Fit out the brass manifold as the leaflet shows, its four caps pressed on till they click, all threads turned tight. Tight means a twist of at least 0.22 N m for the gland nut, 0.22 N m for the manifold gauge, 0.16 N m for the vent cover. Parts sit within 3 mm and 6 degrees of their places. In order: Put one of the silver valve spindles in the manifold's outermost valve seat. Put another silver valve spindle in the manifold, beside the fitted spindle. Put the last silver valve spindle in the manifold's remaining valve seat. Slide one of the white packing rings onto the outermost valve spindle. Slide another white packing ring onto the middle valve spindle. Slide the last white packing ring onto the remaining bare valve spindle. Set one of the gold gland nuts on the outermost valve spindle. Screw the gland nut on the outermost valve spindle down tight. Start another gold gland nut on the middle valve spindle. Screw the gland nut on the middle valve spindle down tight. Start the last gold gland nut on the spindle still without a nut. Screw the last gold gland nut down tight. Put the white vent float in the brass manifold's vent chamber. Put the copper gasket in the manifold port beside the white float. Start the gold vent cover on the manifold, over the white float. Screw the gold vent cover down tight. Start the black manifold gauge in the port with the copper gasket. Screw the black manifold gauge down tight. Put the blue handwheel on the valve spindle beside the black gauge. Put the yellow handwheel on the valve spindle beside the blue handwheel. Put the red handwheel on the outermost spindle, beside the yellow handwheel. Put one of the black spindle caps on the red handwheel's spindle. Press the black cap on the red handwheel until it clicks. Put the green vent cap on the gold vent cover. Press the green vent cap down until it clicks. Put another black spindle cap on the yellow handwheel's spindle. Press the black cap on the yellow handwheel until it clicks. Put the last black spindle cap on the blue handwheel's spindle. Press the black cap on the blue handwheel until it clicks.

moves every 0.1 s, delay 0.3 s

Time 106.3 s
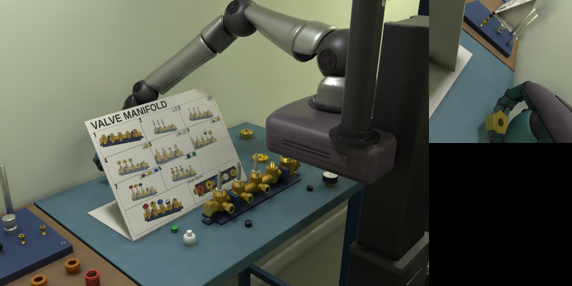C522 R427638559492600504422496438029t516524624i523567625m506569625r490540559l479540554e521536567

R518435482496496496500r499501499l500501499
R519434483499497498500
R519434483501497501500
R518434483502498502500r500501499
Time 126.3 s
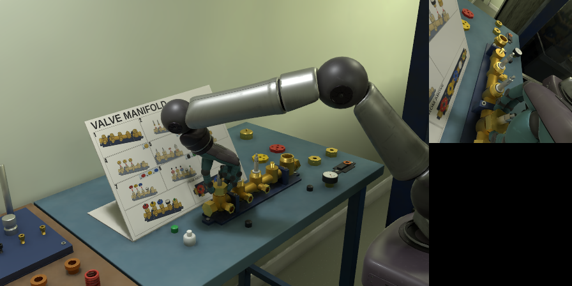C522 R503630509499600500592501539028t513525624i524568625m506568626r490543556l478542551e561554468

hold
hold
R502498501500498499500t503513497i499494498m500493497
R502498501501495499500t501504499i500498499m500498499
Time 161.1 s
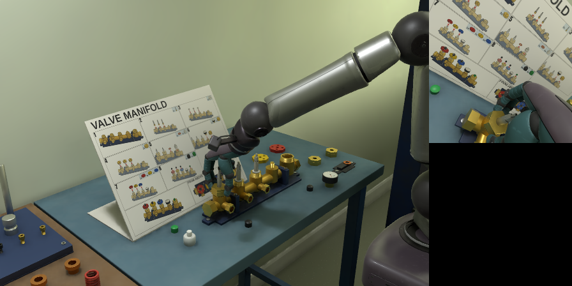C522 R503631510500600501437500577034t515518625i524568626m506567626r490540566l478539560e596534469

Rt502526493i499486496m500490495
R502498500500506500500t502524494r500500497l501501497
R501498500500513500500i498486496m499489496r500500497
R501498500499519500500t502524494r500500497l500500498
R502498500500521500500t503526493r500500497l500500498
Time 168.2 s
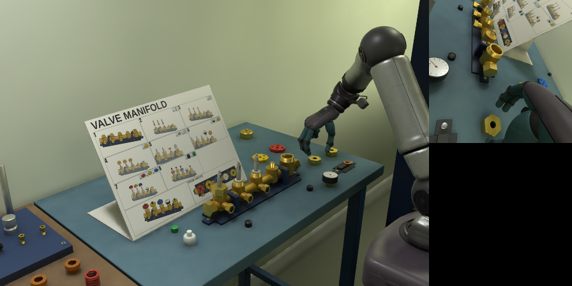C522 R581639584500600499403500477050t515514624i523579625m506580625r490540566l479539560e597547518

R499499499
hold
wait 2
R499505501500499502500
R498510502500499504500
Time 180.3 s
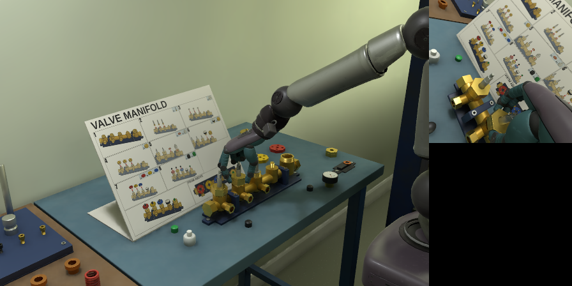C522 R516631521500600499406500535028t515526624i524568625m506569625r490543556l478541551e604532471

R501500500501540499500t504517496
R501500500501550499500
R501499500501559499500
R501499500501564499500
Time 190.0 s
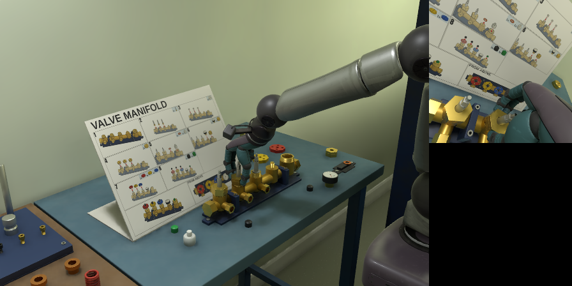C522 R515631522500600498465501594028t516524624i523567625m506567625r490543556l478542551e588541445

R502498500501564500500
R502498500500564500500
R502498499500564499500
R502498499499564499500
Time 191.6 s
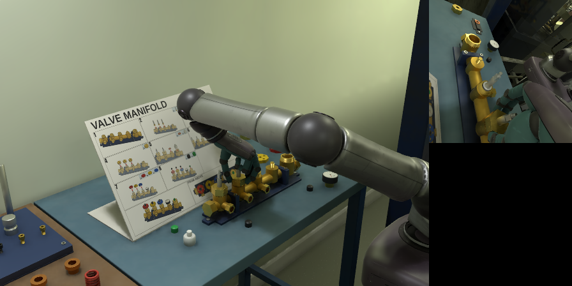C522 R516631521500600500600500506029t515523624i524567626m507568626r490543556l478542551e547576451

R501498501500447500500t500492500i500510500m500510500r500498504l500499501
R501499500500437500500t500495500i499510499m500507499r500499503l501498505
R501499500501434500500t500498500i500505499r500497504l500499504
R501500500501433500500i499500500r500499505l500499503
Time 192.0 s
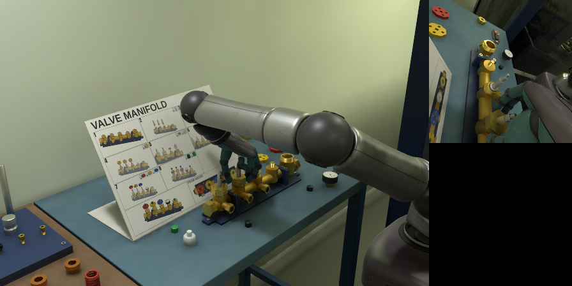C522 R516630522499600500590501544041t515518624i524574626m506574626r490542557l478541551e553571442

R501499500501433500500t500501500i500499500l500500502
R501500500501433500500i500499500r500501503
R501500500501433500500r500500502l500500502
R501501499501433501500r500500502
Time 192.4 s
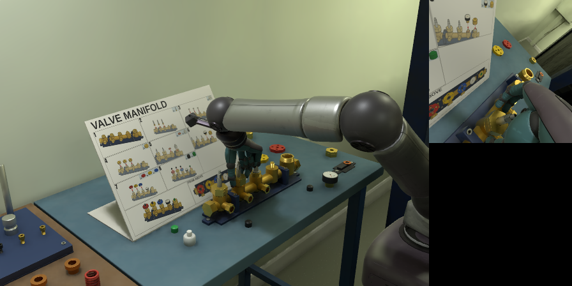C522 R516630522500600499531501595047t515516624i523578625m506578625r490540563l478539556e570556434

R501501499500435501500l500500502
R501499499501444501500
R500497499501455502500l501500502e538478557
R500497499501462502500
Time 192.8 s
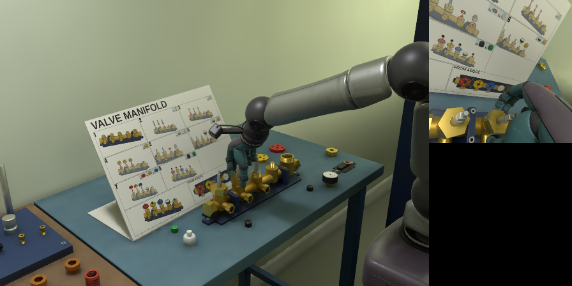C522 R516631522501600499454502589047t515516624i524578625m506578625r490541566l478539558e591538449

R501498499500465501500
R501497501500466501500
R501497501500466501500
R501497500500465501500
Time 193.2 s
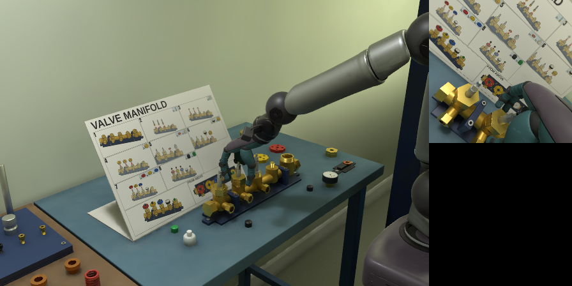C522 R515631521501600500416501555047t515516624i524578625m506578625r490541566l479539560e602532467

R501498500500463501500
R501499499499456501500
R500499500499448501500e477508526
R500499500499441501500
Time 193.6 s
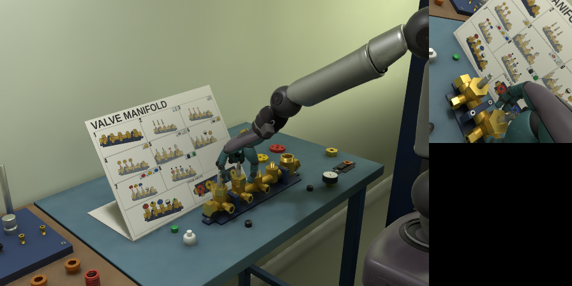C522 R516631521501600501401501516047t515516624i524578625m506578625r490541566l479539560e603532476

R501499500499436501500
R502499500499434501500
R503500500499433500500e461525535
R503500500500433500500
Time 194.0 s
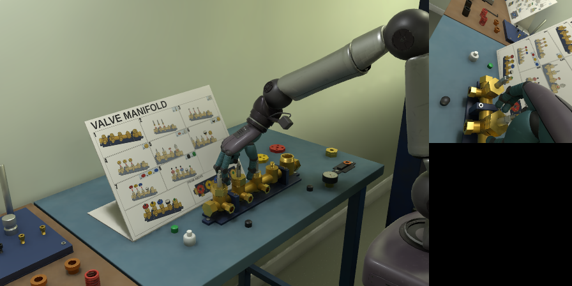C522 R515630521500600501413501451047t515516624i524578625m506578625r490541566l479539560e594535486

R503501499500433499500m500500501
R503500500500433499500
R503500501500435498500e464528514
R503500501500444498500
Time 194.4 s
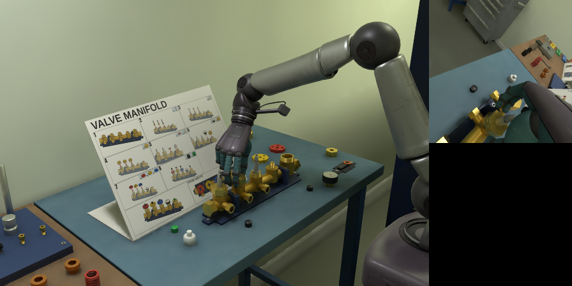C522 R515630521499600501475500403047t515516624i524578625m506578625r490541566l479539560e582544497

R502500501500455498500
R502500500501472499500
hold
hold
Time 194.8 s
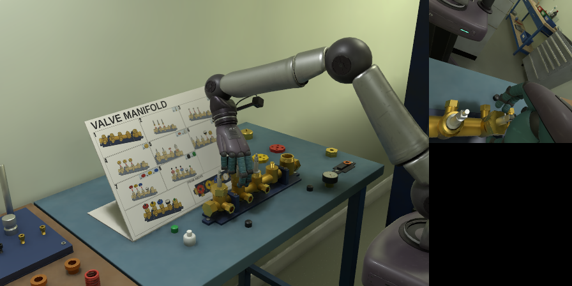C522 R516630521499600499543500410046t515516624i524578625m506577626r490541566l479539560e572552501

R501500500500499499500
hold
R501499500
hold
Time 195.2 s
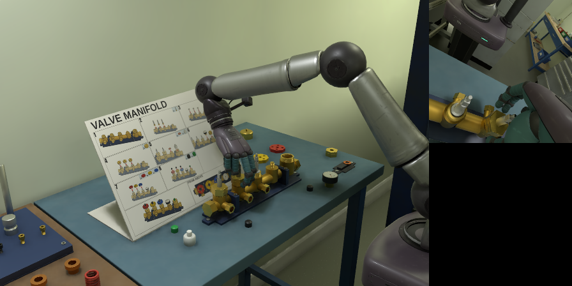C522 R516630521500600500553500415046t515516624i524578625m506577626r490541566l479539560e571553501

hold
hold
Rt500505500i500495500m500494499
hold
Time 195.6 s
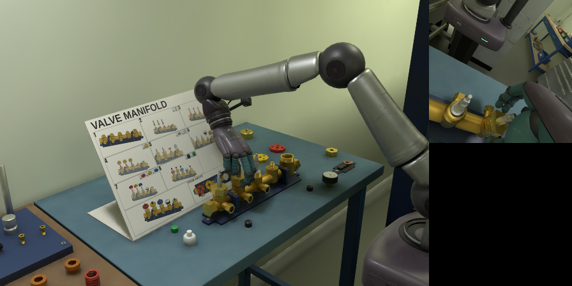C522 R516630521500600500553500415046t515516624i524578625m506577626r490541566l479539560e570553501

Rt500505500i500495500m500495500
Rt500504500i500496500m500496500
Rt500504500i500496500m500496500
Rt500499500i500496500m500499500
Ri500496500
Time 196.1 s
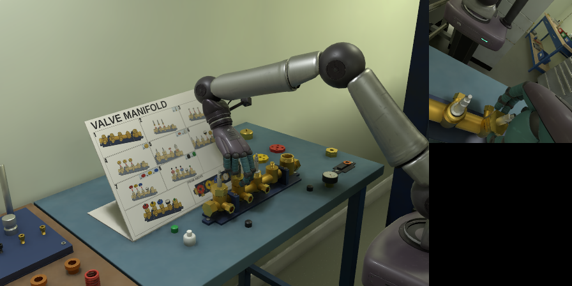C522 R516630521500600500553500415036t515521624i524572625m506571625r490541566l479539560e570553501

Ri500496500
Rt500505499i500499499m500498499
Rt501514498i499496499m500494498r500500498l500500498
Rt502521495i499492498m500490497r500500497
Rt502521495i499490498m500489497l501500497
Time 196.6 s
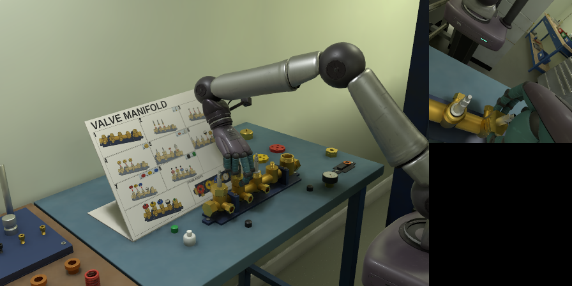C522 R516630521500600500553500415033t515520624i524568625m506570625r490541566l479539560e570553501

R502499500500503501500t502521494i499489497m499489496r500500497
R502499500500508501500m499489496r500500497l501500498
R502499500500516500500l500500498
R502499500500525500500t502518496i498491498m500490497r499500497l500500498
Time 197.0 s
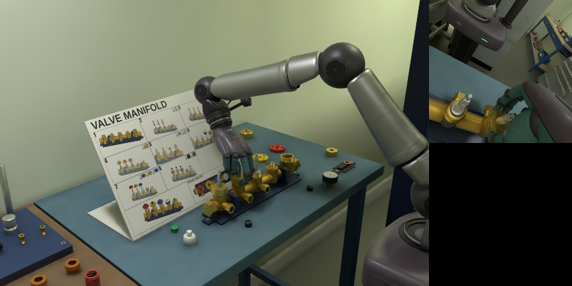C522 R516630521500600500553500415030t515523624i524567625m507569625r491540563l479540557e570553501

R502498500500537500500t503519495i498490497l500500498
R502498500500549501500t504521495m500490497r500501497l500500498e522482492
R501498500500558501500l500501498
R501498499499563501500r500501498l500501498
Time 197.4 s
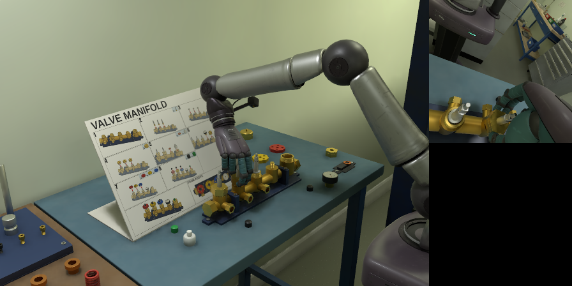C522 R516631521500600500528500404029t513524624i524567625m506568625r490540559l479540554e574550501

R501498500499565501500
R501498500499565501500
R501498500500565501500t505521494r500501499l500501499
R501498500500565501500
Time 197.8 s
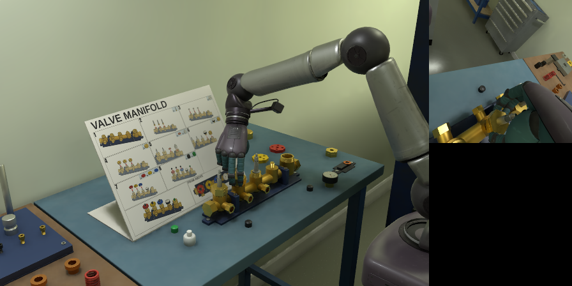C522 R515631521500600500458500409028t513524624i524566625m506568625r490541557l478541552e584542496

R502498500500564501500
R502498500500561501500
R502498500500557501500
R502498500500549501500e517493472
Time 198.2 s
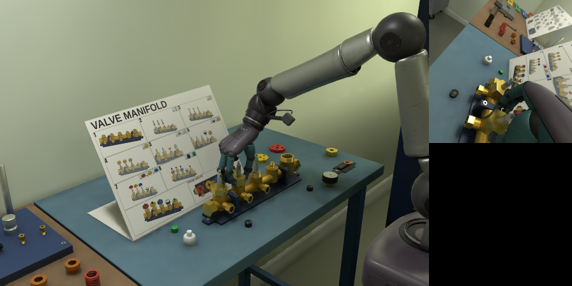C522 R515631522501600500406501465028t514524624i524567625m506568625r490542556l478542551e597535484

R501498499501541501500t505519495i498488497m500490496r499501500
R501498499501536501500
R501499499501535500500
R501499499500535500500
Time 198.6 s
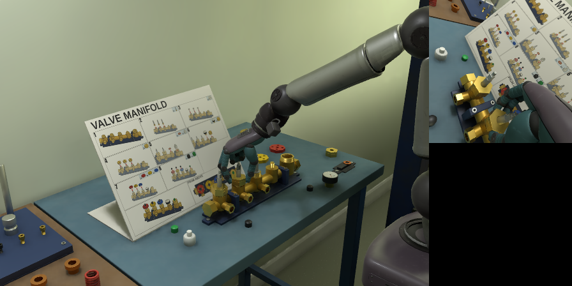C522 R516631522501600499402501520028t514525624i524568625m506568626r490542556l478542551e603532477

R501499499501535500500
R501499500501535500500e478509457
R501499500501541500500
R501499500501550500500
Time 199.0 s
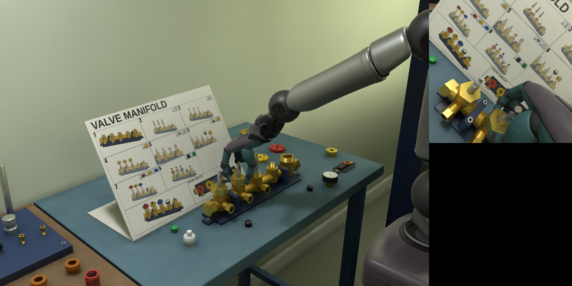C522 R516631522500600499422501563028t515525624i524568625m505568625r490543556l478542551e602532465

R501498500501559500500
R501498500501563500500e440552437
R501498500501565500500
R501498500501565499500t502520495
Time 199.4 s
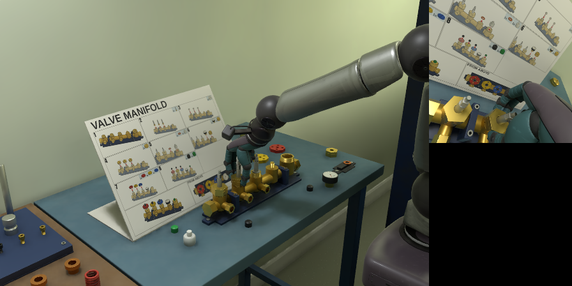C522 R516631522500600499468501595028t516524624i524568625m506567625r490543556l478542551e589540446

R501498500501565499500
R501498500500565499500
R501498500500565499500
R502498500499565499500
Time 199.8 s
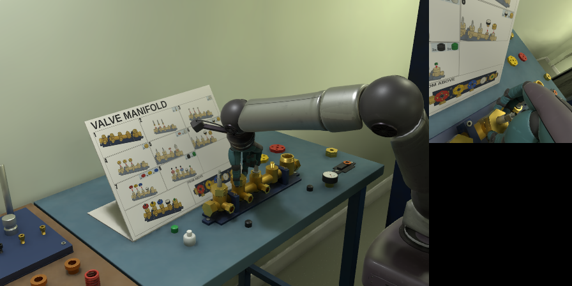C522 R516631522499600500544501590028t515524624i524567625m505567625r490543556l478542551e568559434

R502498500499559499500
R502498500499550499500
R502498500499535499500
R502498500499519499500
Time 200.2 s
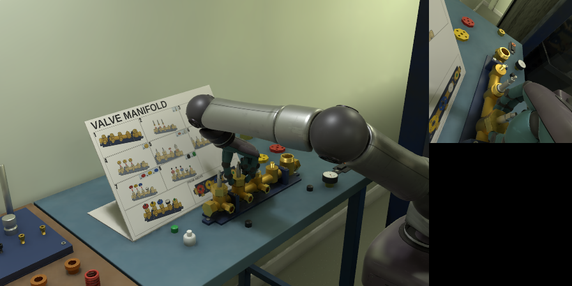C522 R516631521499600500594501534028t514524624i524567625m505567625r490543556l478542551e551572444

hold
R502498500500502500500
hold
hold
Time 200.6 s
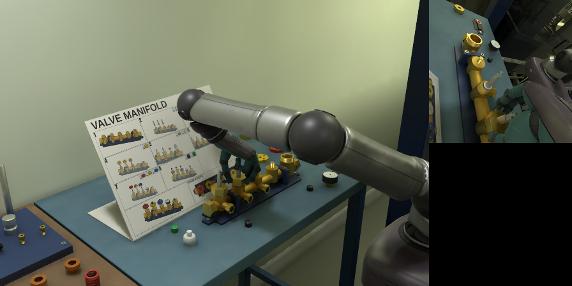C522 R516631521500600500600500504028t514524624i524567625m505567625r490543556l478542551e547575452

Rt504519495m501492496
R502498500500498500500t502509498i499495499m500496498
R502498500500495500500t500499500i500501500m499500500
R502498501500487500500t500498500i500502500m499502500
R502498501500478500500t500496500i500504500m500504500
R501499500500462500500t500493500i500509500m501510500r500499502l500499502e517488471
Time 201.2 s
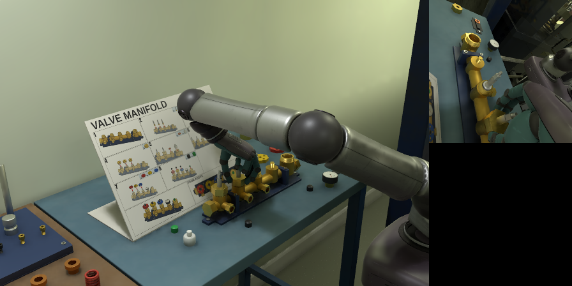C522 R516631521500600500600500505029t514523624i524567625m506568625r490543556l478542551e547574451

R501499500500447500500t500493500m501509500r500499504l500499503
R501499499500437500500t501497500i499505500m501505500r501497505l501497504
R501499500501434500500r500499506l501499505
R501499500501433500500t500501500
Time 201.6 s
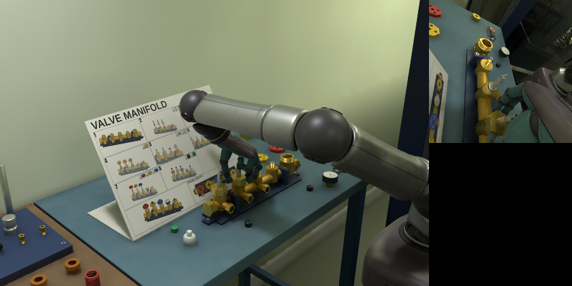C522 R516631522499600500593501536043t514517624i524574625m505575626r490542557l478541552e553570443

R501500500501433500500t500501500r500501503l500500503
R501500499501433500500r500500502
R501500499501433500500
R500500499501433501500r500499501l501500501
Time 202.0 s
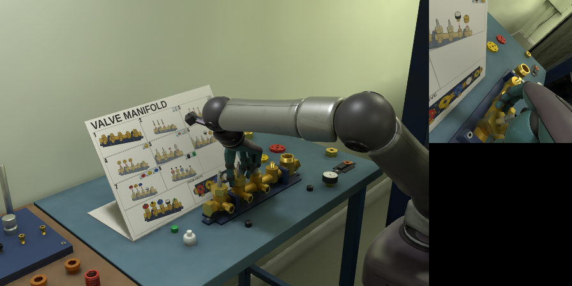C522 R516631522500600499540501591047t515515624i524577625m506578626r490541564l478540557e571555435

R500500499501435501500
R501499499501445502500r500500501
R501498499501456502500
R500497499500464502500
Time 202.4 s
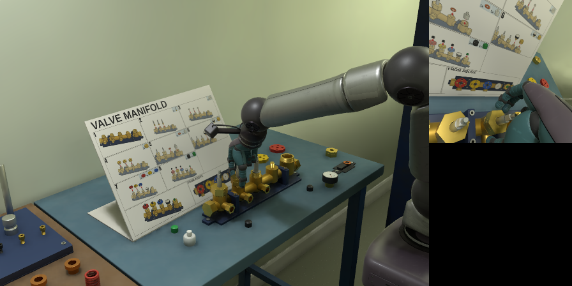C522 R516631522501600499471501596047t515516624i523577625m506578626r490540565l479539559e586542444

R501497500500467501500
R501497501500467501500
R501498500500466501500
R501498500500465501500e500501521
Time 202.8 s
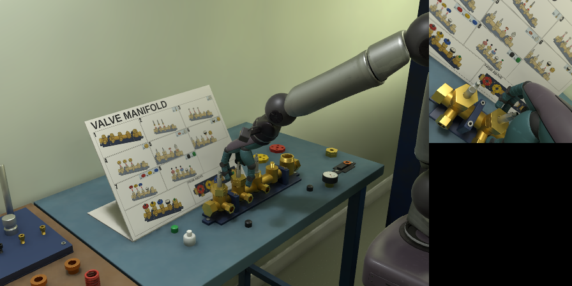C522 R516631521501600500423501563047t515516624i523577625m506578626r490540566l479539559e601532465

R501498500500463501500
R501498499500456501500
R500498500499449501500
R500499500499442501500
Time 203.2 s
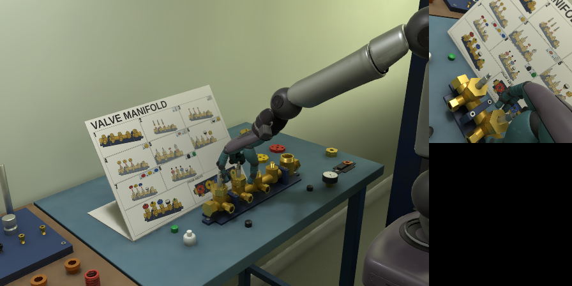C522 R516631522501600500403501523047t515516624i523577625m506578626r490540566l479539559e603532476

R501499500499437501500
R502500500500434500500
R503500500500433500500e460525535
R503500500500433499500
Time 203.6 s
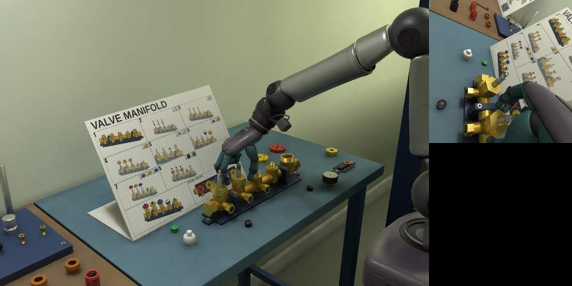C522 R515631521500600501404501471047t515516624i523577625m506578626r490540566l479539559e598534483

R503501499499433499500
R503500500500433499500
R503500501500434499500
R502500500500442498500
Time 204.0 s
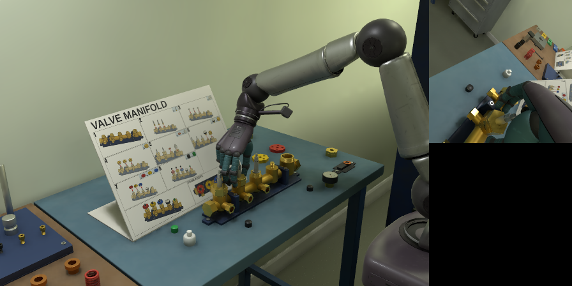C522 R515630521499600501463500407046t515516624i523577625m506578625r490540566l479539559e583544498

R502500500500454498500e475518501
R502500500501471498500
R502500500501485499500
hold
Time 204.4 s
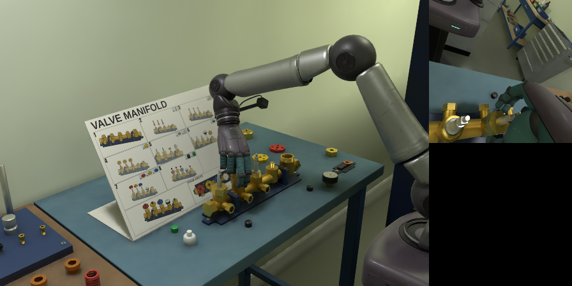C522 R516630521499600499536500407046t515516624i523577625m506578625r490540566l479539559e573552502

hold
hold
Rt500503500i500497500m500496500
Rt500505500i500495500m500495500
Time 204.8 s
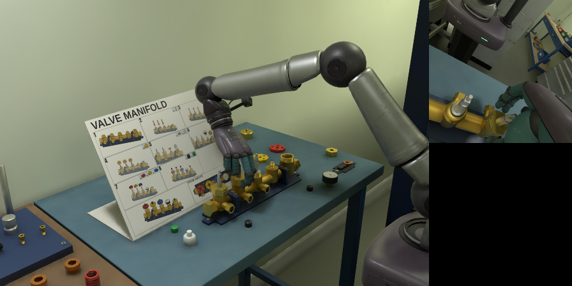C522 R516631521500600500553500415046t515516624i523577625m506578625r490540566l479539559e571553501

Rm500495500
Rt500504500i500495500m500495500
Rt500504500i500496500m500495500
Rt500499500i500495500m500495500
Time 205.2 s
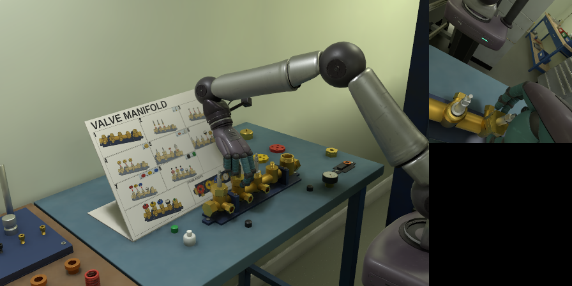C522 R516631521500600500553500415038t515520624i523573625m506573625r490540566l479539559e571553501

Ri500495500m500499500
Ri500495500
Rt500504500i500499500m500497499
Rt501517497i499493498m500491497r500500498l500500498
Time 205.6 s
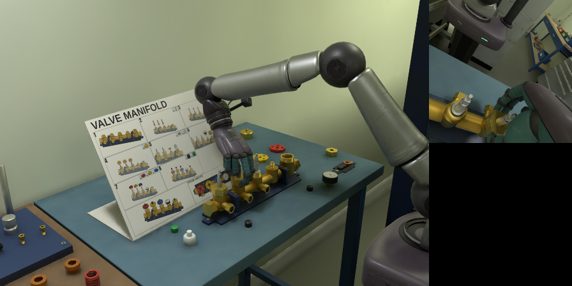C522 R516631521500600500553500415034t515519624i524568625m506570626r490540566l479539559e571553501

Rt502528492i498488496m500485494r500500497
Ri498488496r500500497l501500497
Rt502521495i499489497m499489496r500500497
R502497500500504500500t502520495r500500497l501500497
R502498500500510500500r500500497
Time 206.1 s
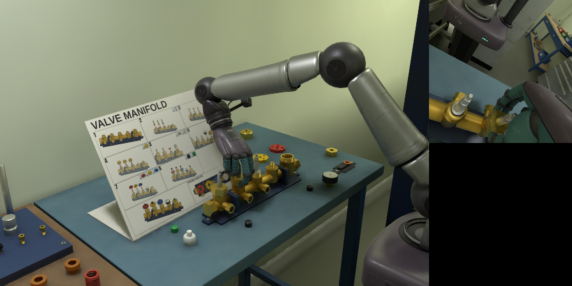C522 R516631521500600500553500415028t515523624i523566625m506568625r490540563l479539557e571553501

R502498500500520500500
R502498500500529501500t503521494r500501497l500500498
R501498500500541501500t504523494m500490496
R501498500500551501500t505526492i497487496m500488495r500501497l500501498
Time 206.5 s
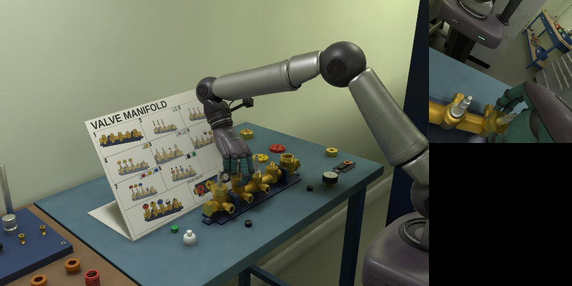C522 R516631521500600500547500412028t514523624i524566625m505567625r490540560l479539554e571553502

R501498500499558500500t506529490i497485495m500487494e528477486
R501498500499561501500t505530490m500486494r499501499l500501499
R501498500500562501500r499501499l500501499
R501497500500562501500
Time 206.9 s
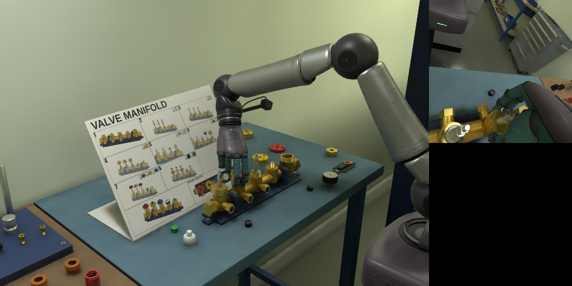C522 R515631521500600501499501400027t514524624i524566625m505566625r490541557l479540552e577548501

R501497500500562501500
R502498500500563501500
R502498500500563501500
R502498500501562501500
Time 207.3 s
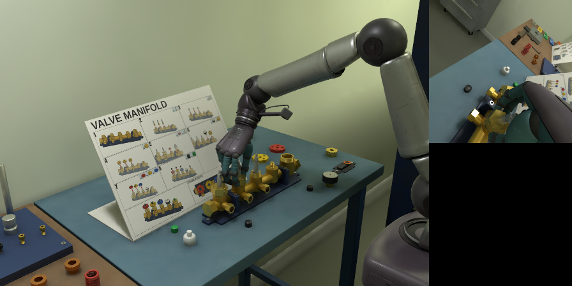C522 R515631521501600500426500433027t514524624i524566625m505566625r490542556l478541551e591538491

R502497500501555501500
R502498500501546500500
R502498500500539500500
R502498500500536500500t506529490i497483494r500501499l500501500
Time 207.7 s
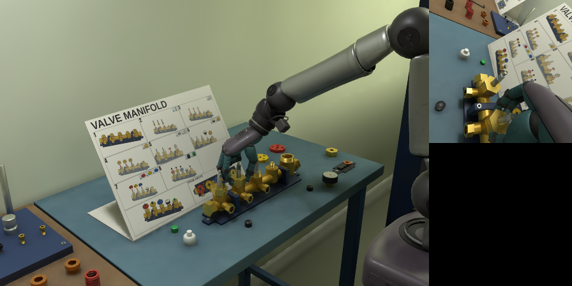C522 R515631521501600500400501492027t514524624i524566625m505566625r490542556l478541551e600533482

R502498500501535501500e497501472
R501498499501535500500
R501498499501535500500
R501499500501539500500
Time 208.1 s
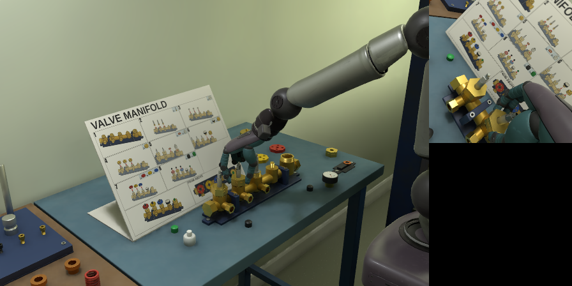C522 R515631522501600499408501540027t515525624i524567625m505566625r490542556l478542551e604531474

R501499500501543500500
R501498500501546500500
R501497500501544499500t503529490m501487495
R501497500501539499500
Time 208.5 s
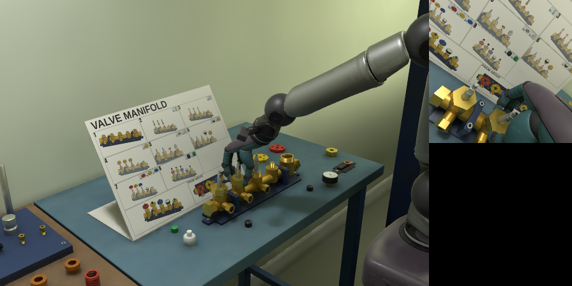C522 R516631522500600499434501575027t516524624i524567625m505566625r490543556l478542551e600533462

R501498500501532499500
R501498500501527500500
R501498500500525500500
R501498500500524500500
